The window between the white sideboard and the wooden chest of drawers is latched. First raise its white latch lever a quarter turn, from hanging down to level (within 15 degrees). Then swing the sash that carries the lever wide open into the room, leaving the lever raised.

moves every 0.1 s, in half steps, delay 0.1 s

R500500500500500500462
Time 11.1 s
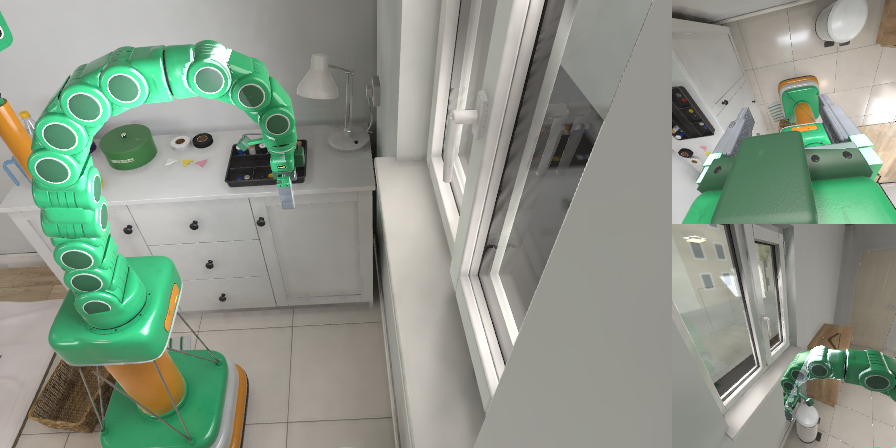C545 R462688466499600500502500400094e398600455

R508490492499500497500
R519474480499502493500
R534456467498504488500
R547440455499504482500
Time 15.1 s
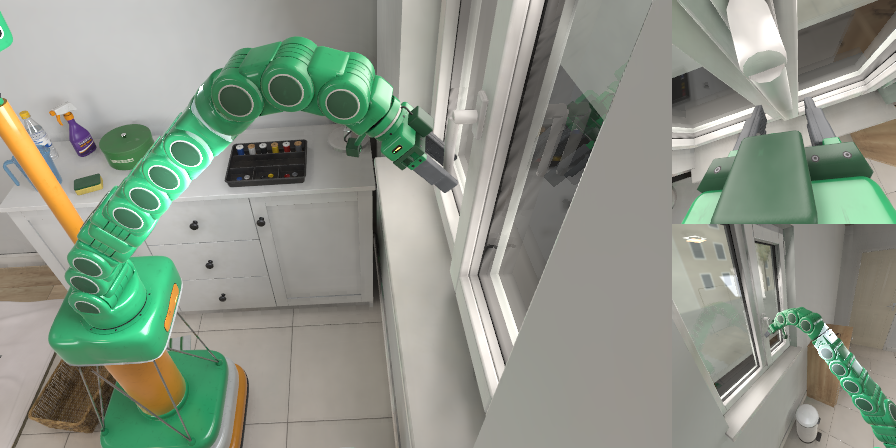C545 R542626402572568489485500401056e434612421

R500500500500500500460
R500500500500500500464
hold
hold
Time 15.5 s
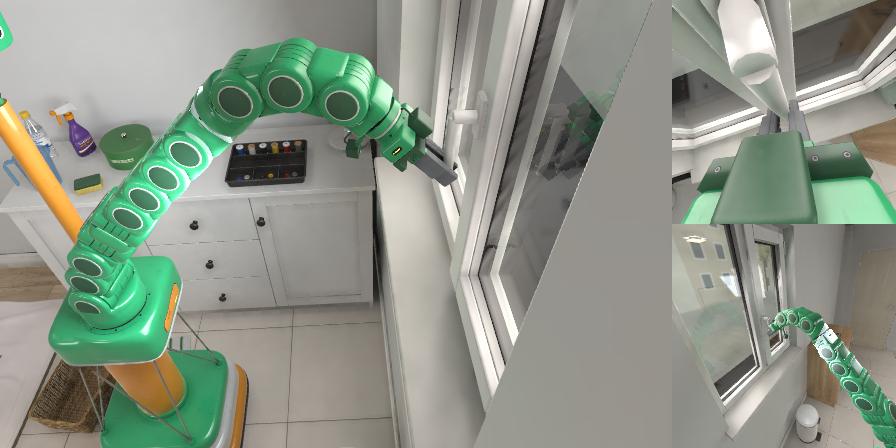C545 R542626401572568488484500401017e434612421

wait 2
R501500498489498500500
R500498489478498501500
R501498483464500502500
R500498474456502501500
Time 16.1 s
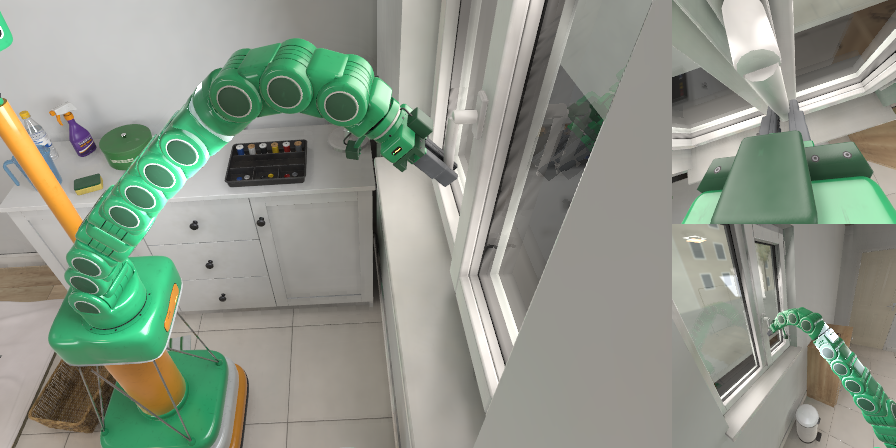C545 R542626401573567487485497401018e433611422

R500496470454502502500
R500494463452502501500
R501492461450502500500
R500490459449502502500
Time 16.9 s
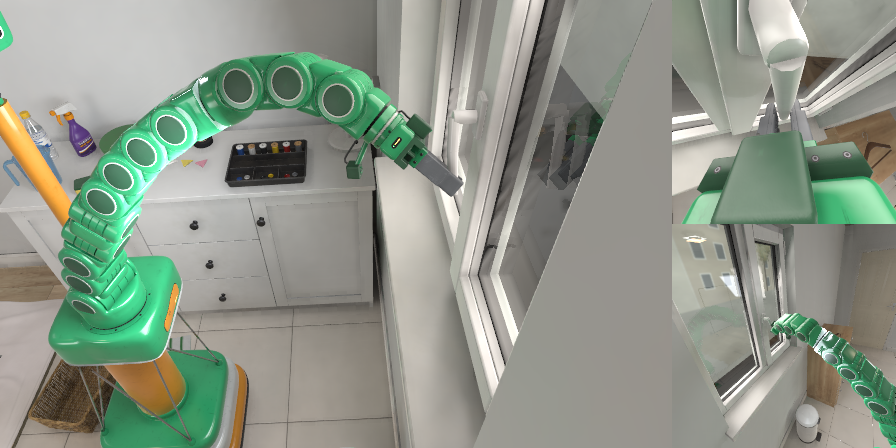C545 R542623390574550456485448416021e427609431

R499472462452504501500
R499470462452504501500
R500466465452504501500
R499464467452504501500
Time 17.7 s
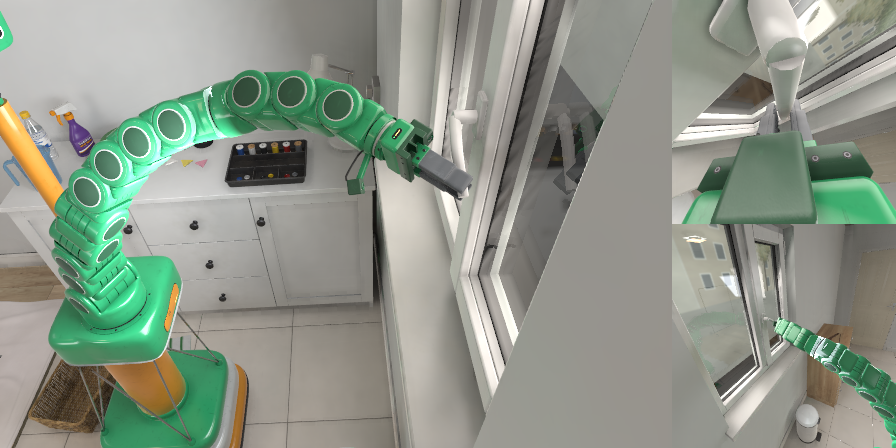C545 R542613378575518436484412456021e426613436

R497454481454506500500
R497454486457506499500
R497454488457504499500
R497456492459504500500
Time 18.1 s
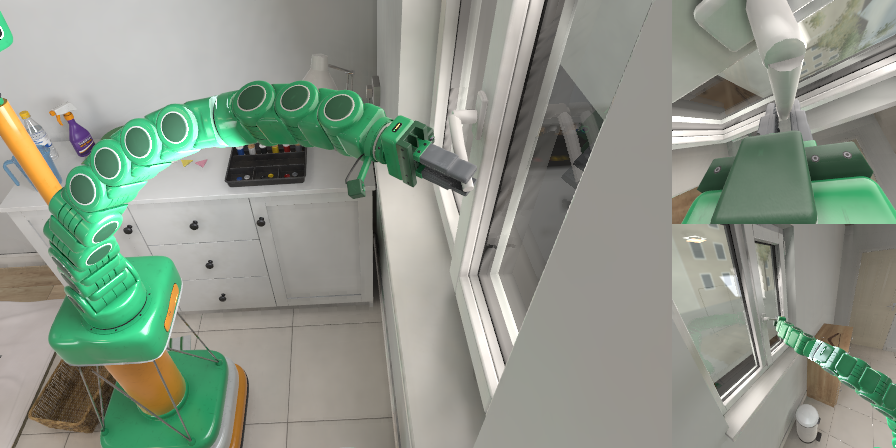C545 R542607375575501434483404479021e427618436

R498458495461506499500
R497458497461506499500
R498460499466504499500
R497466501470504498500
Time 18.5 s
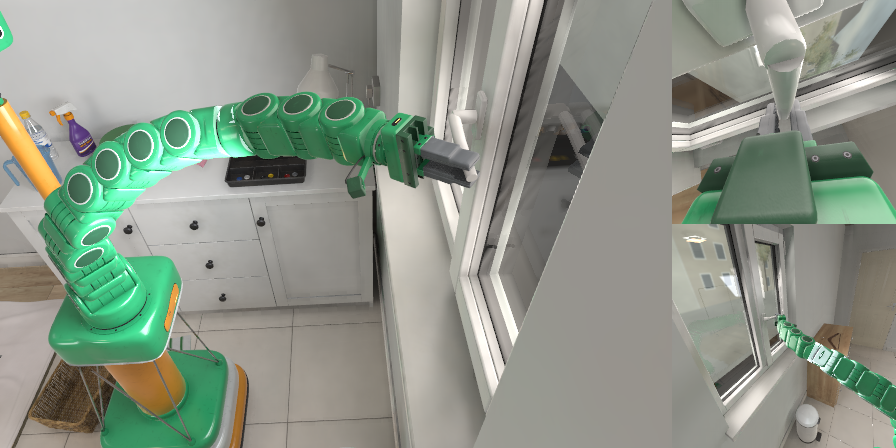C545 R542601373575487435483401500021e427622435

hold
hold
hold
R491492501498500499505
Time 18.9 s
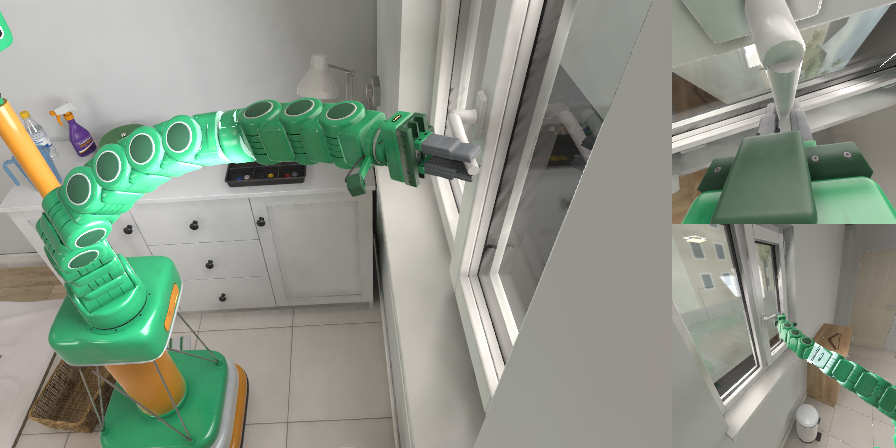C545 R542598373574482436483402508020e427624434

R486500496509498499500
R483500495513496499500
R481500494513494499505
R475500494506490501500
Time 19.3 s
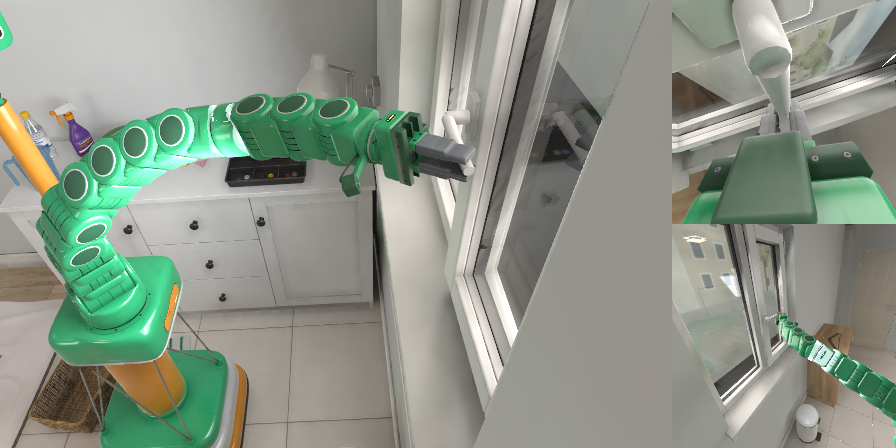C545 R540599373576486437483402500019e424620436

R466500492500486500505
R456500490498482499500
R450500485498480499500
R451500481497480501500
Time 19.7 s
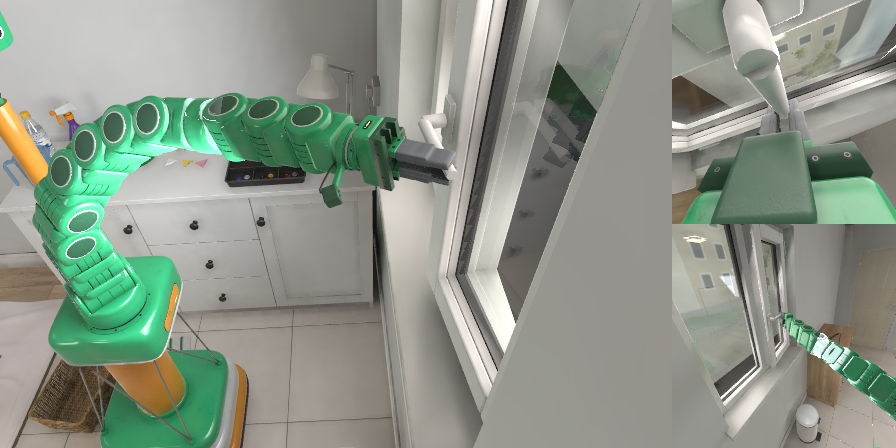C545 R532599371584489448483402494017e415614437

R453500478497480501500
R455500472497480501500
R457500469498480499500
R461500464498480499500
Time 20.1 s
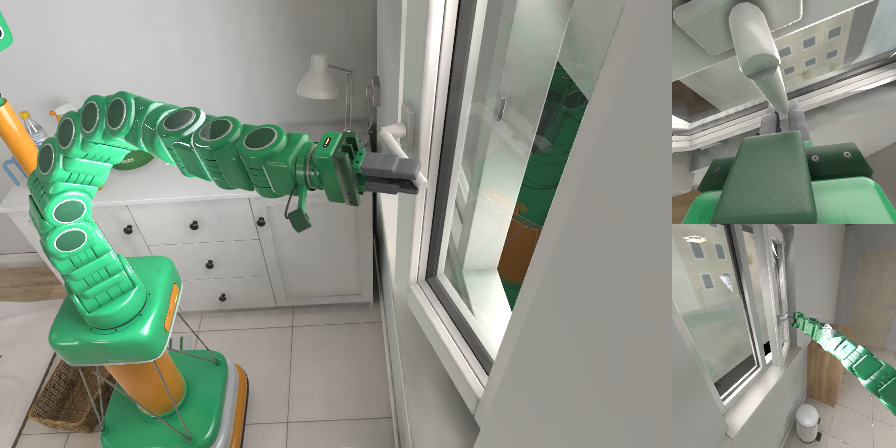C545 R521599368593489465485402491017e405610433

R464500461496480498500
R464500457498478499500
R466500453498478499500
R467500449502480496500
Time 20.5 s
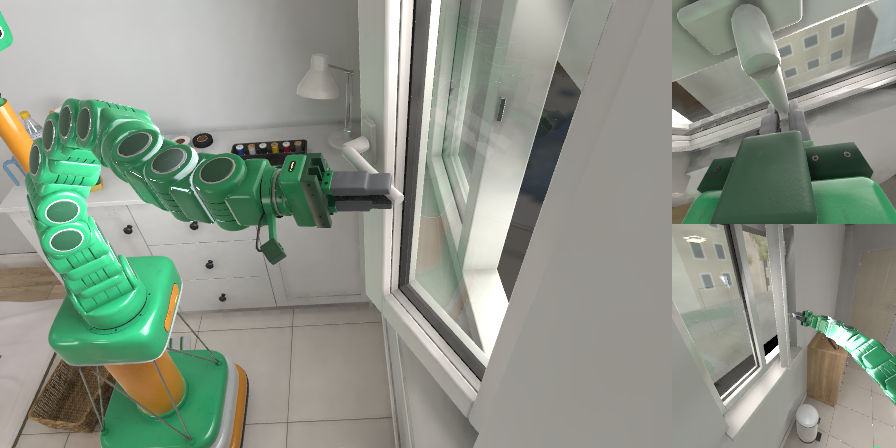C545 R512599361598489484487402488017e398607421

R466500447503480493500
R470500444506480492500
R472500443506480492500
R475500442506480492500
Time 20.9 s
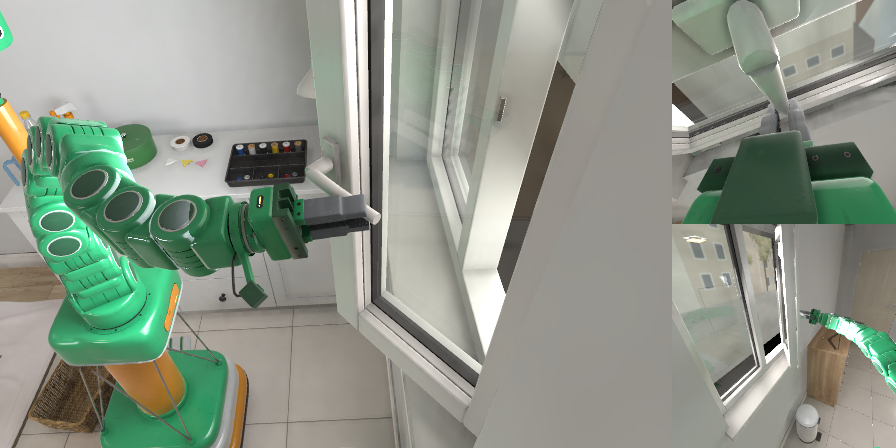C545 R504599352599486502487402482017e393607403

R476498440507480494500
R480498439507480494500
R483498438509480493500
R485498437509480493500
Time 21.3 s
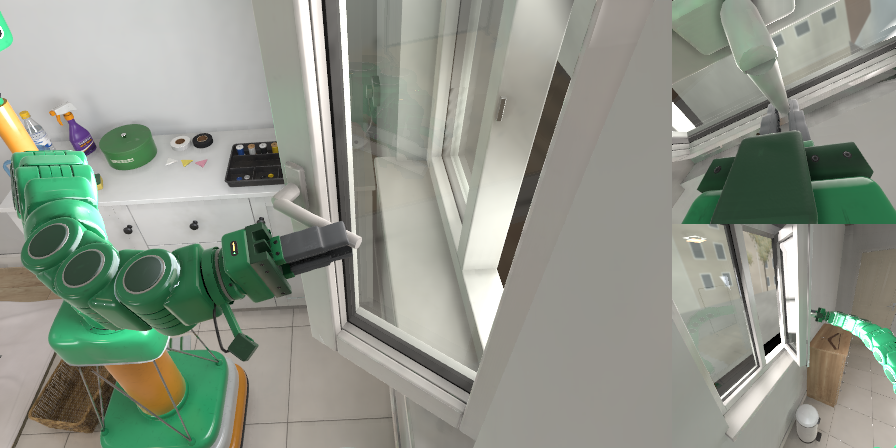C545 R498599341597482519487404475017e389610381

R486498442509480495500
R490498441508482497500
R492498447508484497500
R495496455508486497500
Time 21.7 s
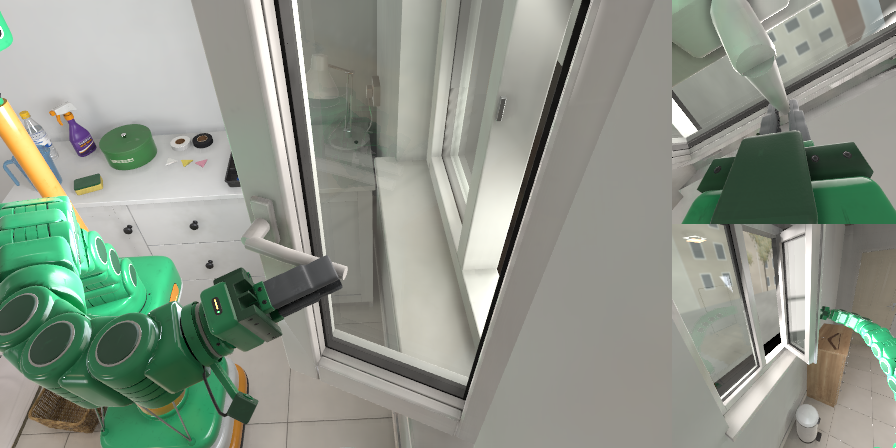C545 R495599330591478534490406467017e388619357

R496496457508486497500
R498496460508488497500
R499496467505492498500
R499498476505494498500
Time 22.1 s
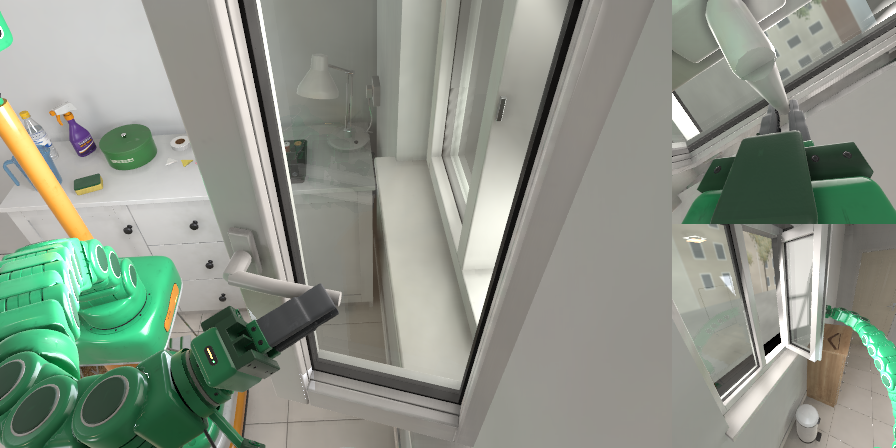C545 R494599321586476544494408462017e390632339

hold
R501498494
hold
hold
R501498498501502498540
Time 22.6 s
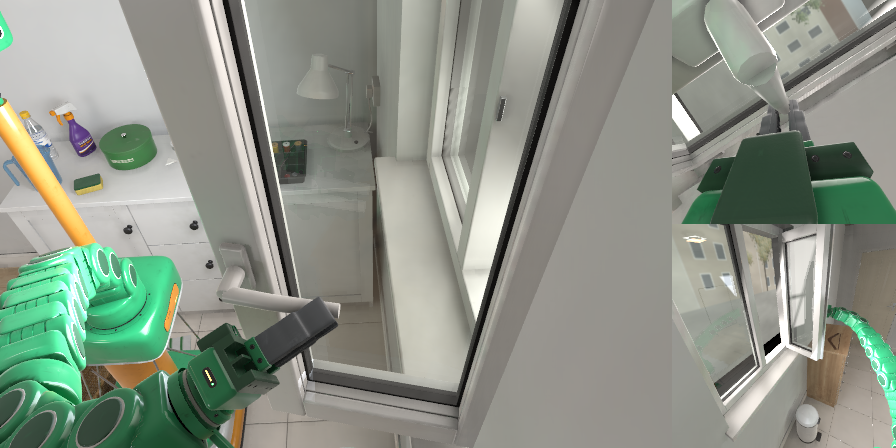C545 R494599318585475546495409460017e391638333

hold
hold
hold
R500498500
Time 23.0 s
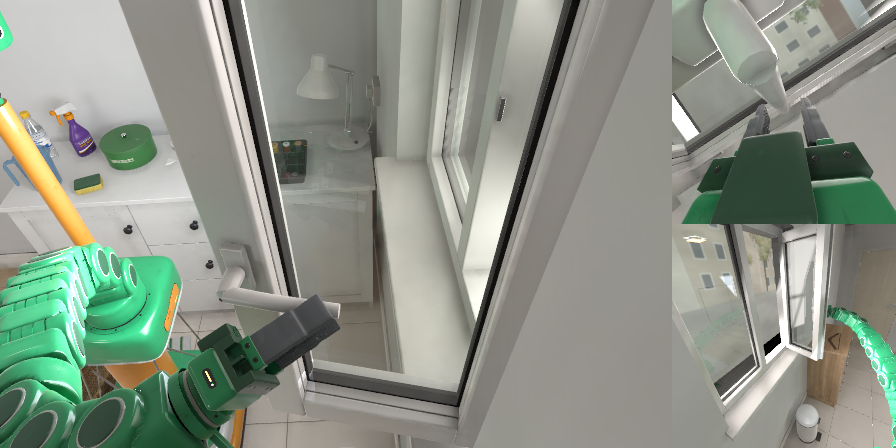C545 R494599318585474546494409459054e391637333

hold
R493500497
R473506486
R454512476500504500500
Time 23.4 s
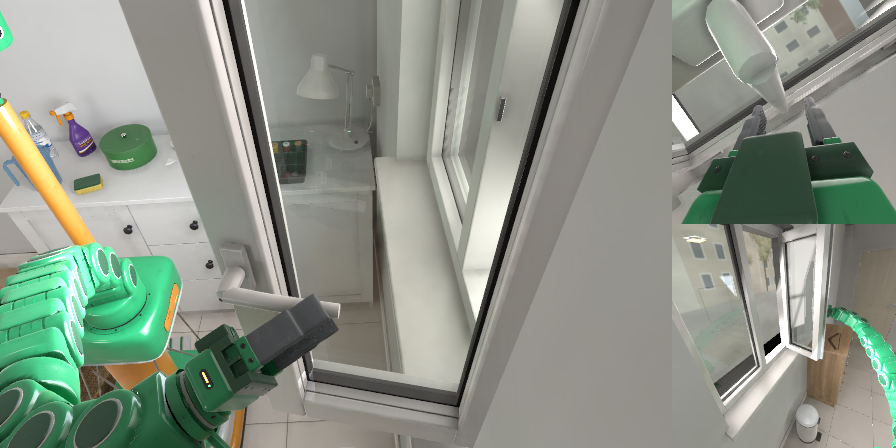C545 R493599317585474545493409459057e390637333

R436518471500508500500
R426518471499512502500
R422514473499518502500
R425514477497520501500
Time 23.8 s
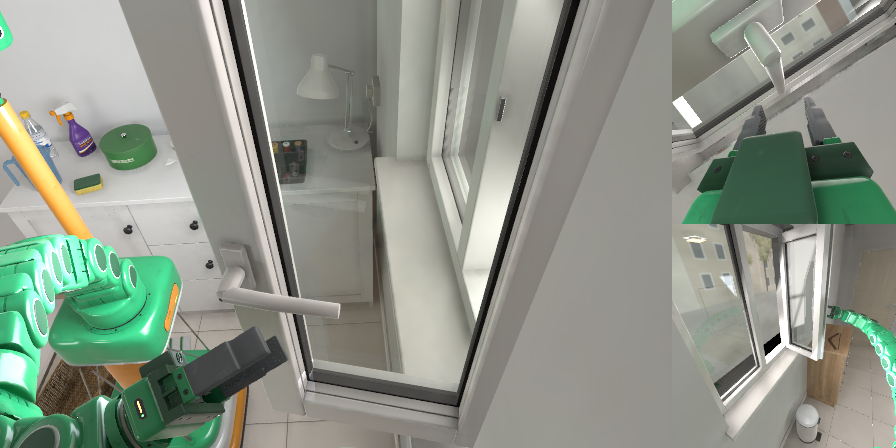C545 R478603311588473538490409459057e379629338

R432512482497522503500
R441508486498522504500
R460506492499516502500
R482500497
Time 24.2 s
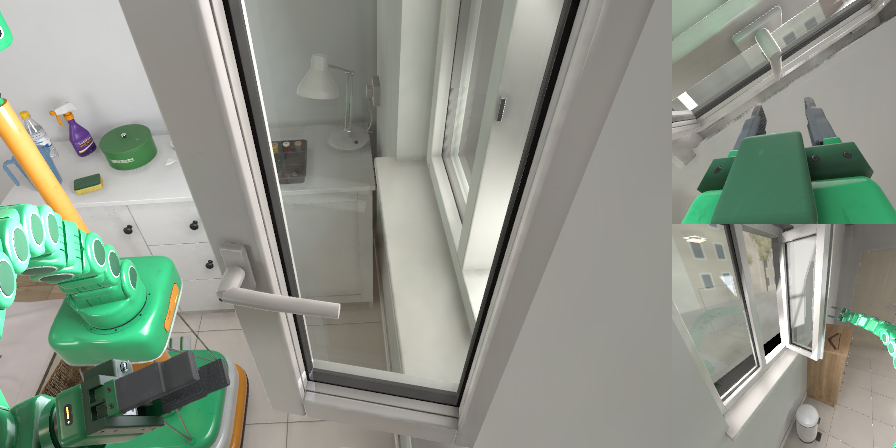C545 R463605307593473523483409462057e367619349

hold
hold
hold
hold
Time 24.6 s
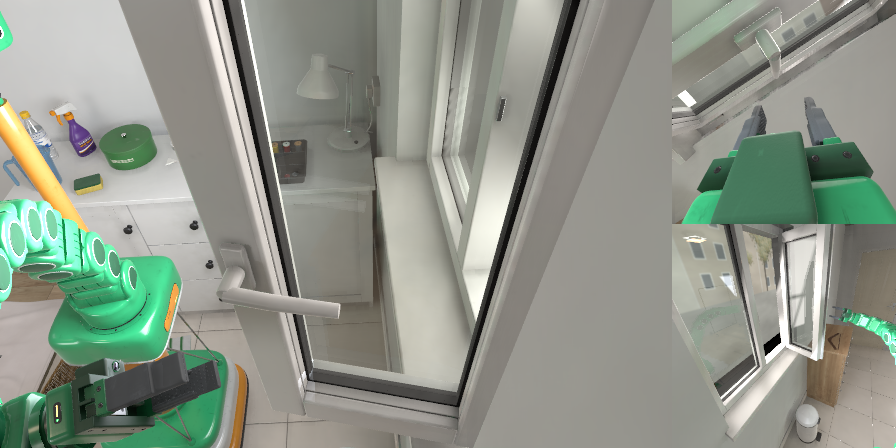C545 R462605307594474522483409463057e365618351

hold
hold
hold
hold
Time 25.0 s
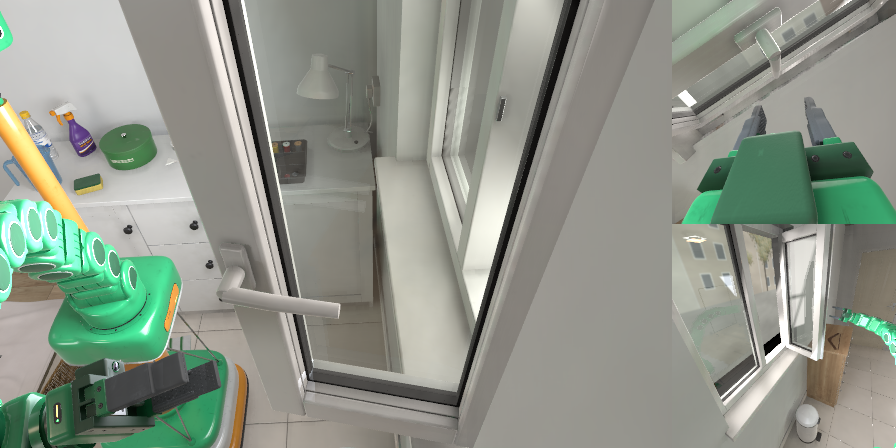C545 R462605307594474522483409463057e365618351

hold
hold
hold
hold
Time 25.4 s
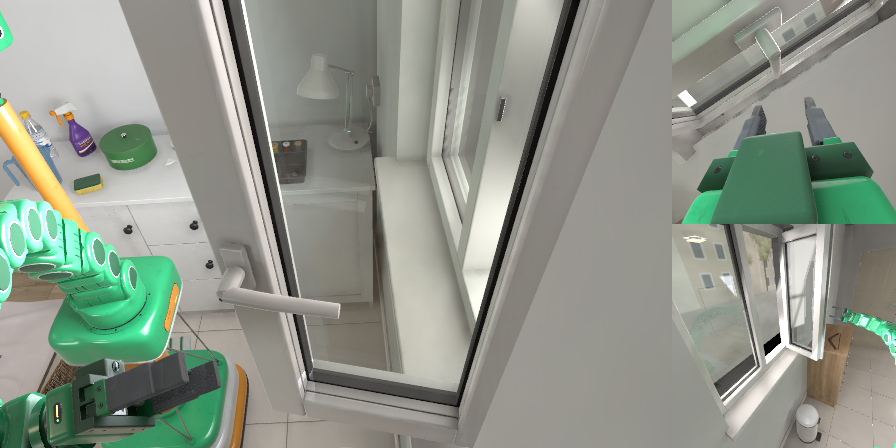C545 R462605307594474522483409463057e365618351

done
